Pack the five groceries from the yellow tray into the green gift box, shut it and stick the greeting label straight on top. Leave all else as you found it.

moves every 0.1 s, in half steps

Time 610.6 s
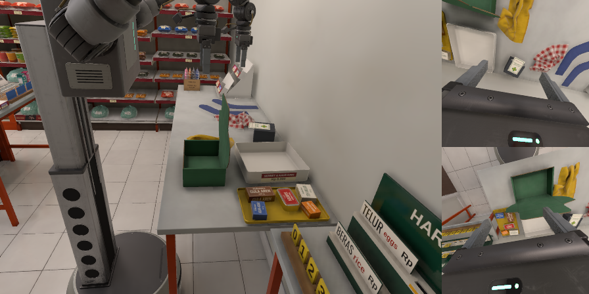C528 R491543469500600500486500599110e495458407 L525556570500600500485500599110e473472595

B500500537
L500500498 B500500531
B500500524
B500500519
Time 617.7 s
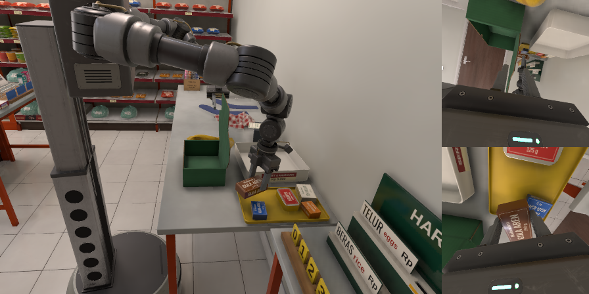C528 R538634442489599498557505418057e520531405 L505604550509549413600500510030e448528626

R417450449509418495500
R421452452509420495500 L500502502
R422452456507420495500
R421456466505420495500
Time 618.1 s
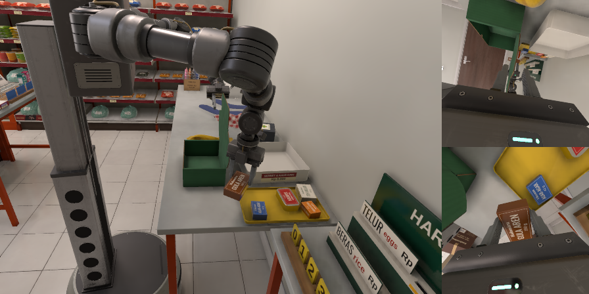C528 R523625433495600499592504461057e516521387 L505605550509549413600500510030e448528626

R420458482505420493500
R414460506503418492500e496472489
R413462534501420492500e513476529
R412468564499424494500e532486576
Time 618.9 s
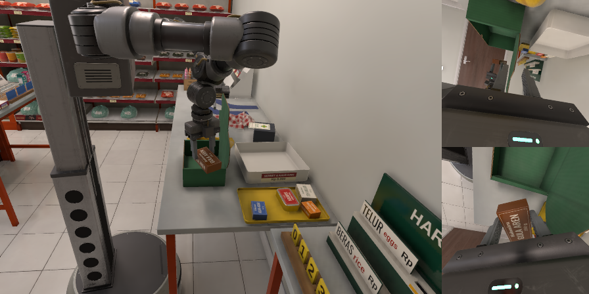C528 R491614455506600500579495562057e522514412 L505605550509549413600500510030e448528626

R456506600495420491500e503514661
R475516589495420491500e492520629 Le500500500
R490526580493422491500e486524603
R500544571491422490500
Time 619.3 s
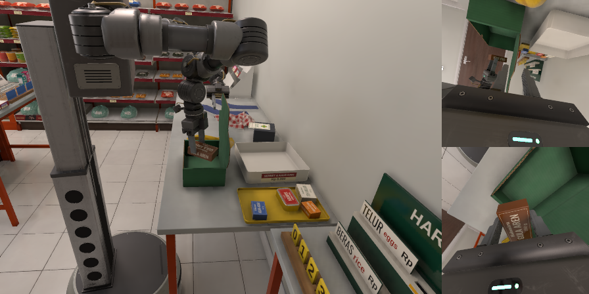C528 R486618473512599501534495594057e521518439 L505605550509549413600500510030e448528626

R505562566491424490500
R505588554493436493500
R505608541495452493500
R504608523497472495500
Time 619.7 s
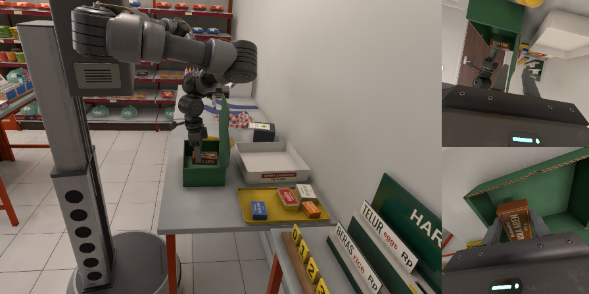C528 R487637483516599502493499600057e517533450 L505605550509549413600500510030e448528626

R503598509498486498500
R502574500e484554497
R501556496500500498514
R500530498
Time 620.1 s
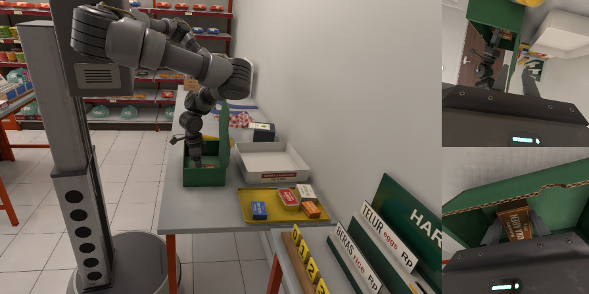C528 R487651484517598502489500599057e514545450 L505605550509549413600500510030e448528626

R498514498
hold
R500500498
hold
hold
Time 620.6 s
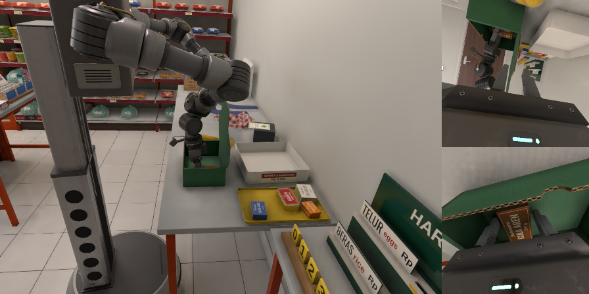C528 R487652484517598502490500599071e513547450 L505605550509549413600500510030e448528626

hold
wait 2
R500468500500502500504
R500434498502506500500
R501398494502514502500
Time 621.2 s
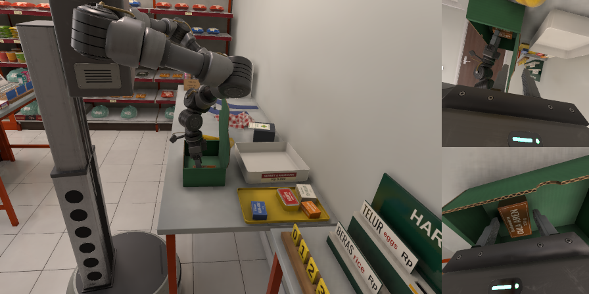C528 R487646484517598502491499600071e515542450 L505605550509549413600500510030e448528626

R499384482503526505500
R503380460505542505500
R505392436507556507500
R510424406509568510500e525430401
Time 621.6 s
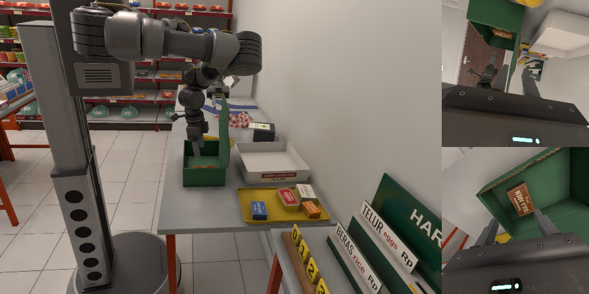C528 R488623477515599502517496598075e520525443 L505605550509549413600500510030e448528626

R514456385509574510500e520456370
R522478372506574511500e512472338
R532486372505568509500
R542492373505562509500
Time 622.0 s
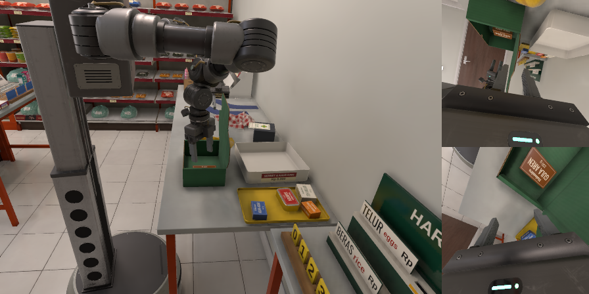C528 R492616453508600501562494578075e522517413 L505605550509549413600500510030e448528626

R551496381503556507500
R572504399501550506500
R596510425501546504500e457488393
R616518461501540504500
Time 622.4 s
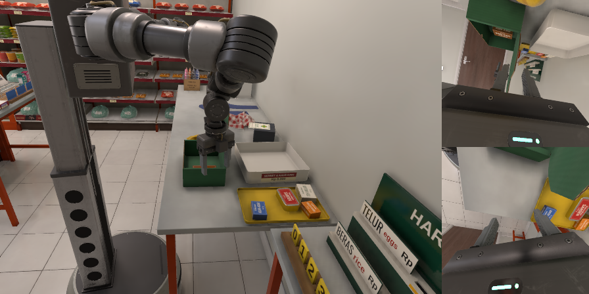C528 R506617432504600501586496550075e513516381 L505604550509549413600500510030e448528626

R625526495499532504500
R630530522499526504500
R628530536500522502500
R624530546500518500500
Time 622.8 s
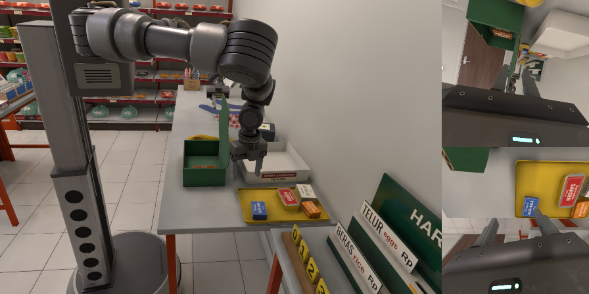C528 R531622434501600500595499532075e515518386 L505605550509549413600500510030e448528626

R619534551500516500500e532526597
R618534555500514500500
R614536554500514500500
R605536550500512500500
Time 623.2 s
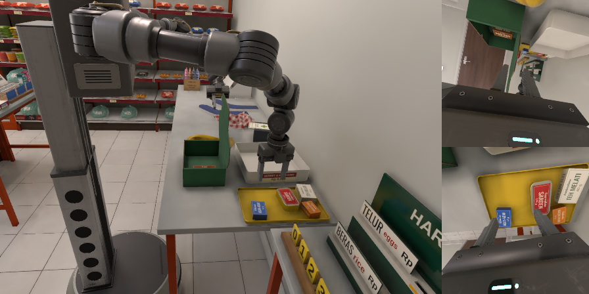C528 R555629444500600500598500521075e521524407 L505604550509549413600500510030e448528626

R588536542498510500500
R566536532498508498500
R543534524
R518522511500502498500
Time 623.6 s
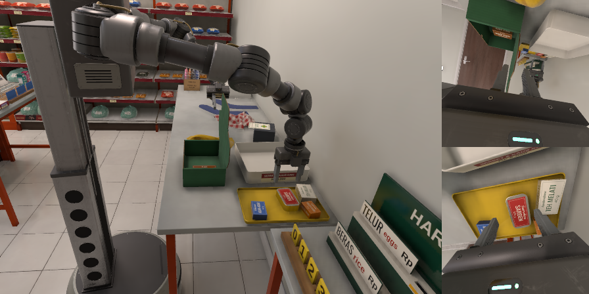C528 R569636450500600500599500515075e521535427 L505605550509549413600500510030e448528626

hold
R500502500
hold
hold
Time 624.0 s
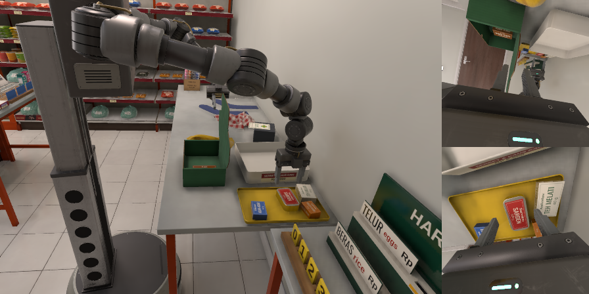C528 R570637451500600500599500515075e520536429 L505604550509549413600500510030e448528626

R500522500
R498546500
R498562500
R500564498
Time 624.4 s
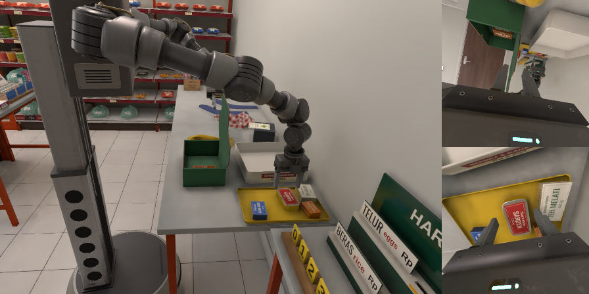C528 R570644451500600500599500515075e518543433 L505605550509549413600500510030e448528626

R500556498
R500544500
R502522502
R500508500
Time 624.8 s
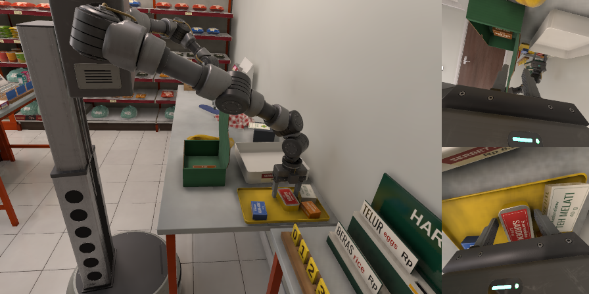C528 R570653451500600500599500515075e513554441 L505605550509549413600500510030e448528626

hold
R500500498500500500478
R500500500
hold
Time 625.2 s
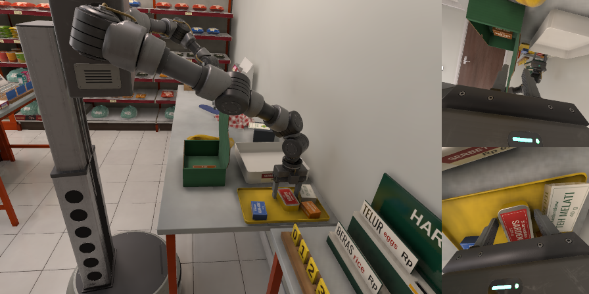C528 R570653450500600500599500515072e513554441 L505605550509549413600500510030e448528626

hold
hold
hold
R500498500
R500484500
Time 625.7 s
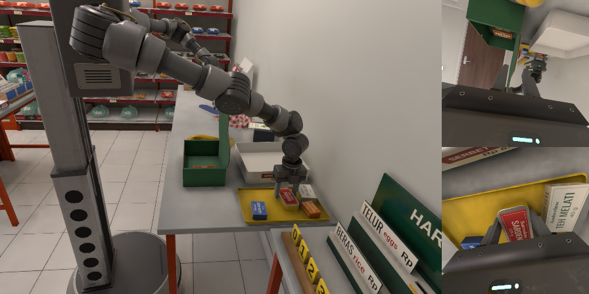C528 R570653451500600500599500515058e513554441 L505605550509549413600500510030e448528626

R500468500
R500454500
R498452500
R498466498
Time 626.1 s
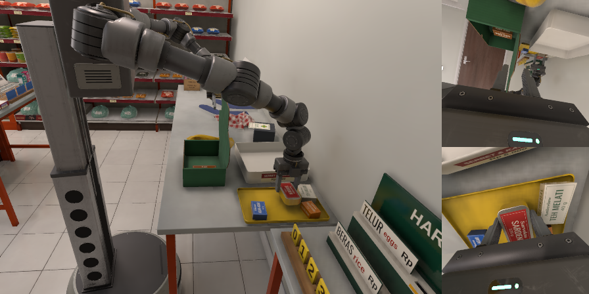C528 R570645451500600500599500515058e517545434 L505605550509549413600500510030e448528626

R500484500
hold
hold
hold
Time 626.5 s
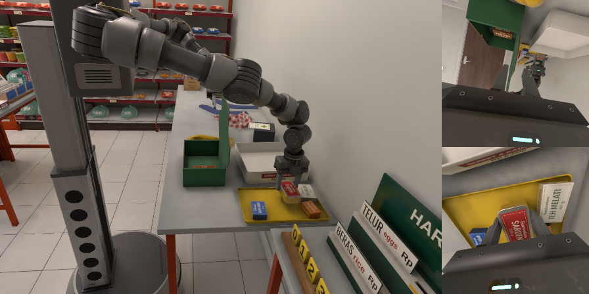C528 R570644451500600500599500515058e518543433 L505605550509549413600500510030e448528626

R472486487500492500500e510480439
R446470474500482500500e519454390
R425448465500474500500e512436360
R407442460500470500500e502434368
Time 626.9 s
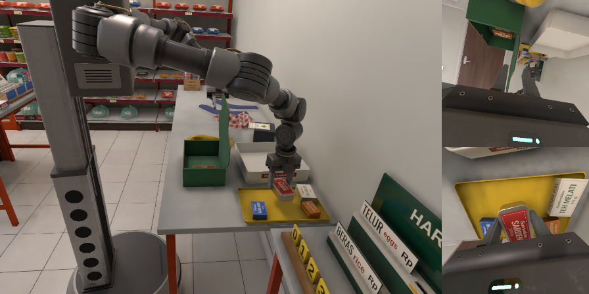C528 R559638446500600500596500528058e520536416 L505605550509549413600500510030e448528626

R400438458500468500500
R394436457500468502500
R387438458500468502500
R383442460500470502500
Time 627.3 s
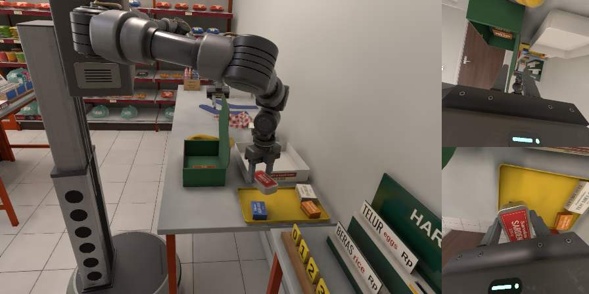C528 R538626438501600500588499548058e518524393 L505605550509549413600500510030e448528626

R376452467500474502500
R372462478500478502500
R367474495500482502500
R370484514500486502500e502502502
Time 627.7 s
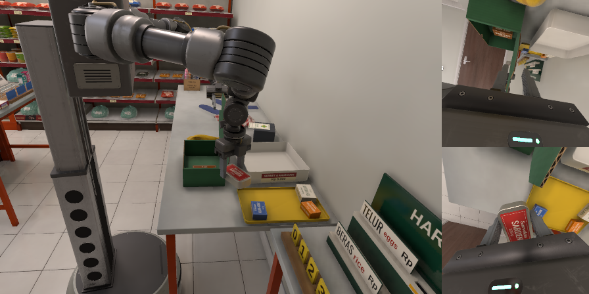C528 R513619434501600500580499560058e513520381 L505604550509549413600500510030e448528626

R377494540500482502500e520508546
R391502569500472502500e536516597
R412506597500462502500
R432508612498454502500
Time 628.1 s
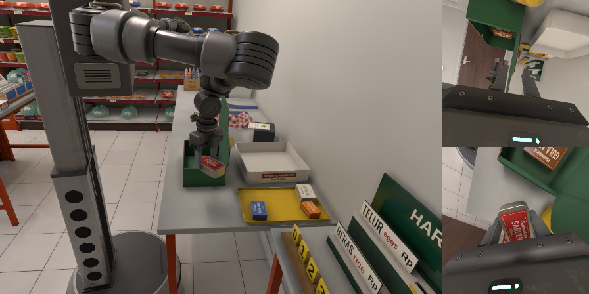C528 R493620449501600500566499575058e519523398 L505604550509549413600500510030e448528626

R450506623500450502500
R462508629500446500500
R469510631500444500500e498512652
R476514628500446500500e486510642
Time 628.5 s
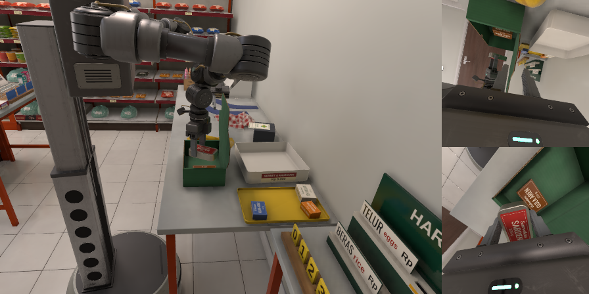C528 R486622475500600499533501594058e522527430 L505605550509549413600500510030e448528626

R478526626502448500500e476520626
R479542622502448500500e468532614
R483564609502454500500
R487584589500462500500
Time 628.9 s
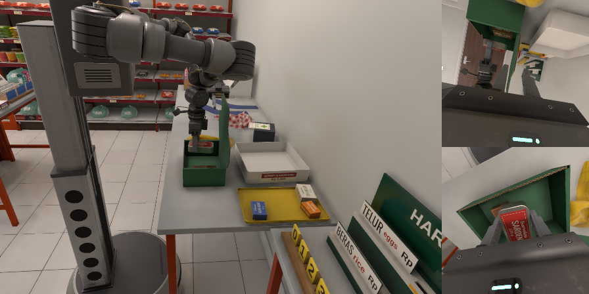C528 R482632498499600500500500600058e516533453 L505605550509549413600500510030e448528626

R491596561500474498500
R496598534502484498500
R500584512
R502566500500500498513
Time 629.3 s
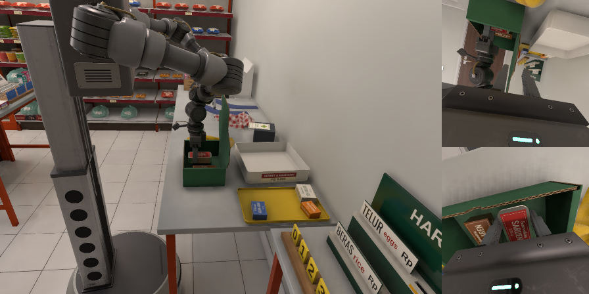C528 R481650505500600500490500599058e509546461 L505605550509549413600500510030e448528626

R503542496
R500520498500500500500
R500506498
R500502498
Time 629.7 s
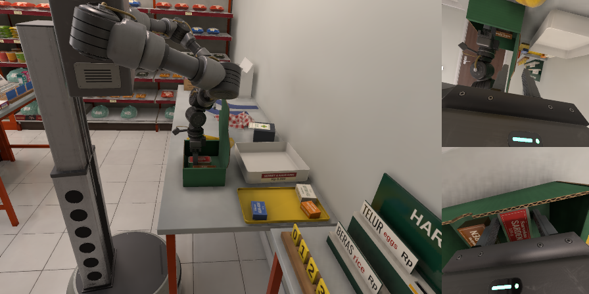C528 R481654505500600500490500599071e507550462 L505605550509549413600500510030e448528626

hold
hold
R500494498500502500503
R500468498
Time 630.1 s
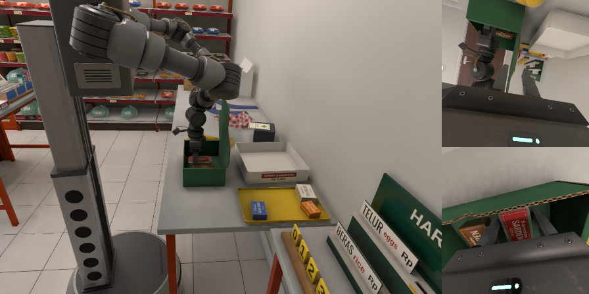C528 R481653505500600500490500600071e507550461 L505605550509549413600500510030e448528626

R501440492500508498500
R508420465503532496500
R513418433503556494500
R520428408505572495500
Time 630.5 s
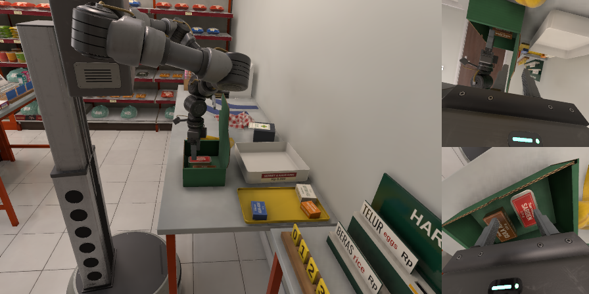C528 R482638496503600501516498599074e513542455 L505605550509549413600500510030e448528626

R523442392505580493500
R526456385505584493500
R526464385507584493500e527460403
R526468383509584495500e521448402
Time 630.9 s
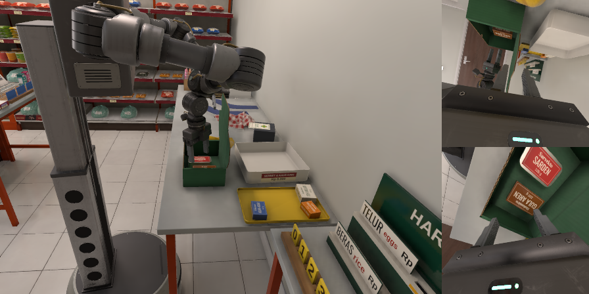C528 R488629474509600503566492574074e520535435 L505605550509549413600500510030e448528626

R528470383509582495500e514454393
R534472384511582496500e504468369
R542476385511582496500e492482348
R554482386513582496500
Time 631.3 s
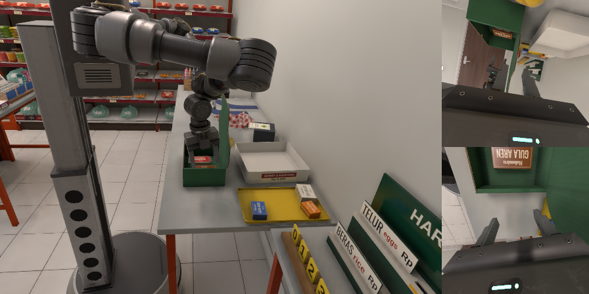C528 R495623451514599504595485526074e521528410 L505605550509549413600500510030e448528626

R568488390513580494500
R589496406515574494500
R606504427515568496500
R621510448515564496500
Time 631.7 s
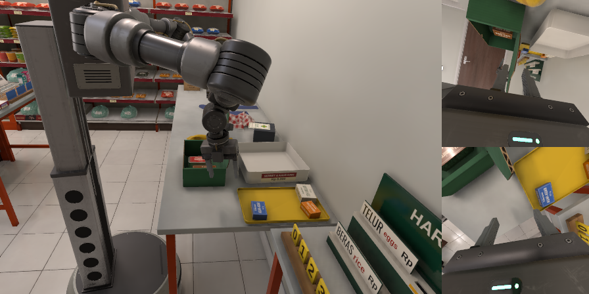C528 R514623433519598506595483474074e511526378 L505604550509549413600500510030e448528626

R628514465515562496500
R631516480514560498500e493502491
R636518489514558498500e506506511
R637518495515556496500e514510525
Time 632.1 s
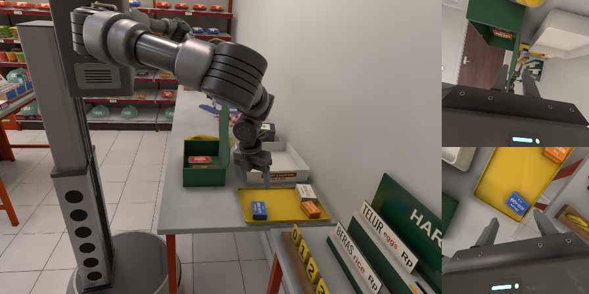C528 R540627429523597507576487436074e508526373 L505604550509549413600500510030e448528626

R634520499515556496500
R634522501517556497500
R630524502517554497500
R619524504515548496500
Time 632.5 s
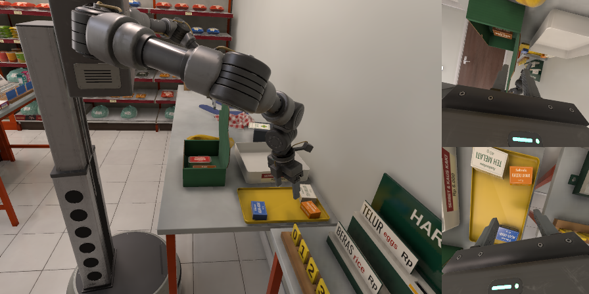C528 R567631428527596508546495411074e512531382 L505605550509549413600500510030e448528626

R600524507513540498500
R574528507508528499500
R552528507506518499500
R525520506
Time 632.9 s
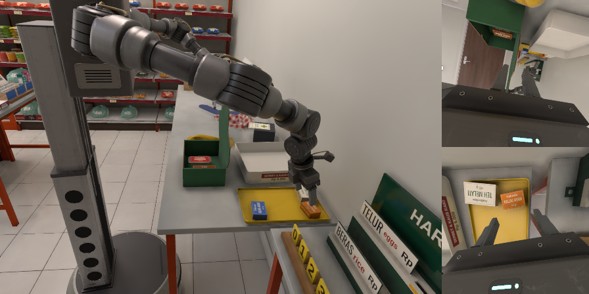C528 R581636429529595509529500404074e516538393 L505605550509549413600500510030e448528626

hold
hold
hold
hold
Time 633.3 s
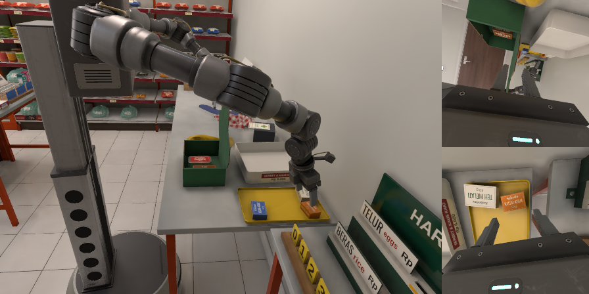C528 R581637429529595509529500404074e516539395 L505604550509549413600500510030e448528626

R510522504500502500500
R517542507
R521558510
R521560508
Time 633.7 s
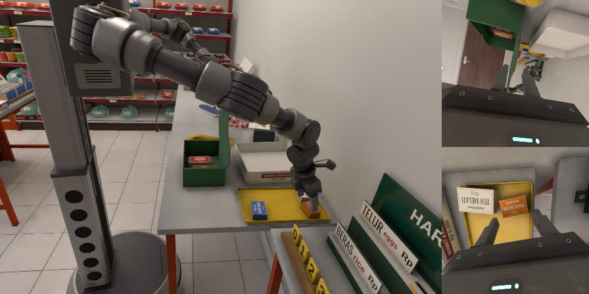C528 R585645430529595509528500404074e516544402 L505605550509549413600500510030e448528626

R517552507
R511538504
R506520503
R502508500
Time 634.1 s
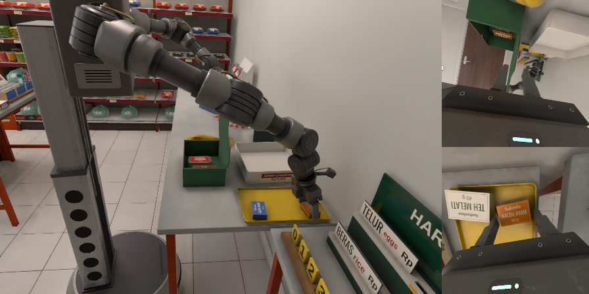C528 R587652431529595509528500404074e515552412 L505605550509549413600500510030e448528626

hold
R500500500500500498484
hold
R500500500500500500500
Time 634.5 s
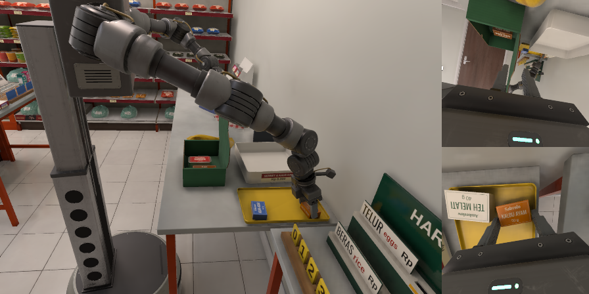C528 R587652431530595509528500404062e515552412 L505605550509549413600500510030e448528626

hold
hold
hold
R500498500
R500484500
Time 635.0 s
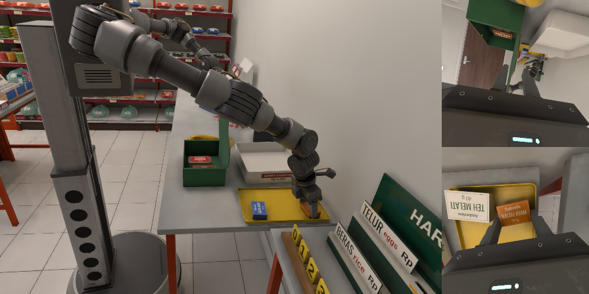C528 R587652431530595509528500404061e515552412 L505605550509549413600500510030e448528626

R500468500
R500456498
R500454500
R500468500
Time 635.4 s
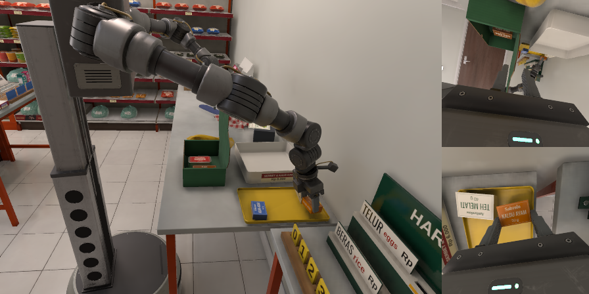C528 R587645431530595509528500404061e516546406 L505605550509549413600500510030e448528626

hold
hold
R500500500
hold
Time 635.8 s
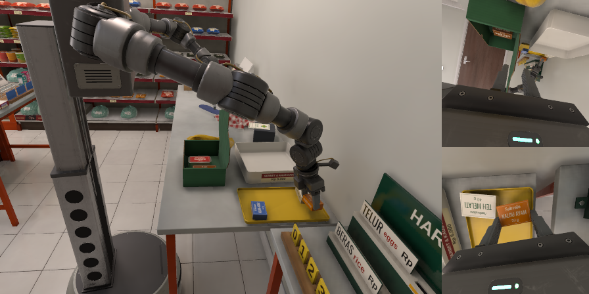C528 R587643431530595509528500404061e517545406 L505605550509549413600500510030e448528626

R481496495
R445488491
R409482484500502500500
R382476480e467468383
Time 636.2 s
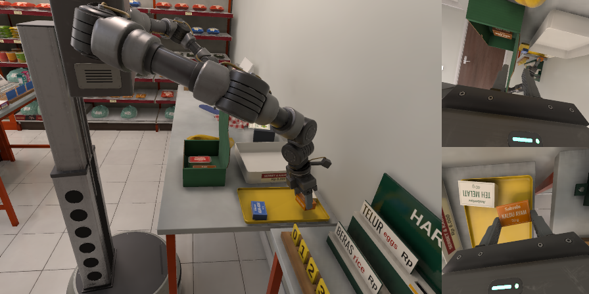C528 R578641430530595508528500404061e514542393 L505605550509549413600500510030e448528626

R368474477500502500500e462468390
R364472479500502500500e458474401
R361474480500504502500e456480413
R365474481502504502500e456484425
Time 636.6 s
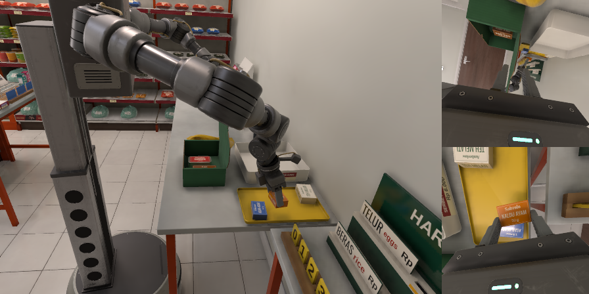C528 R551636425531595507526499403061e506536373 L505604550509549413600500510030e448528626

R364476489502504502500e461488441
R364476503500504502500e476496465
R369478528500506502500e500504500
R377482554500506502500e529510544
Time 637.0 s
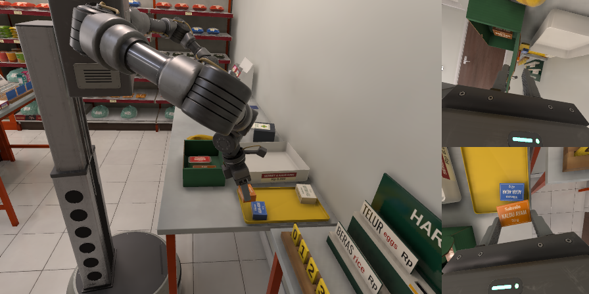C528 R524631426530595507522500403061e501535365 L505604550509549413600500510030e448528626

R391484579500506500500
R405486595500506500500e580512650
R415488605500506502500e589498704
R427488605498506502500e574492732
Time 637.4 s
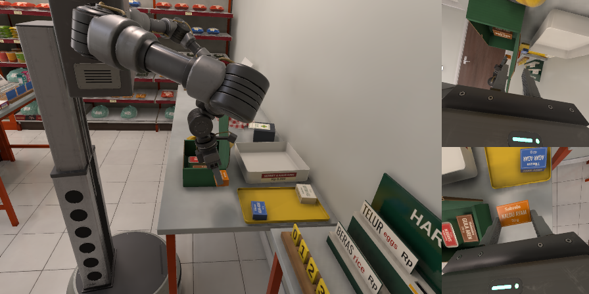C528 R504628443530595507518501402061e515537391 L505605550509549413600500510030e448528626

R433490608498506500500e548482754
R436492613498506500500e517458769
R439494619498506500500e484436771
R445496622498506500500e453436739
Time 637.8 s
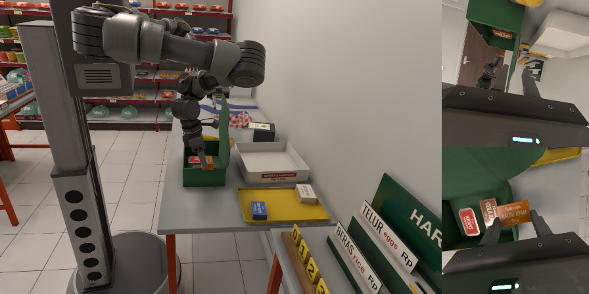C528 R492627465531595505515500401061e519530443 L505605550509549413600500510030e448528626

R452500626500506500500e441460679
R464510628500506500500e444490624
R483520623e456512578
R512534608500504500500e476534534
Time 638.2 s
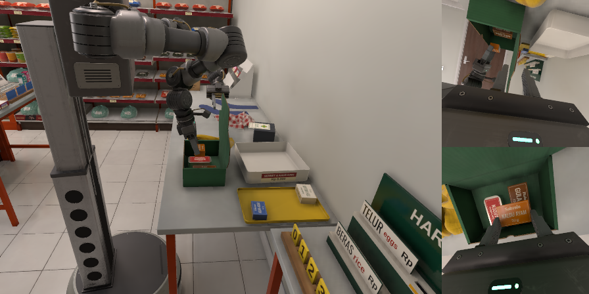C528 R484628491531595503511500401061e508526471 L505604550509549413600500510030e448528626

R535546589
R542554564e498550489
R533558544e497566479
R517556519e498566475
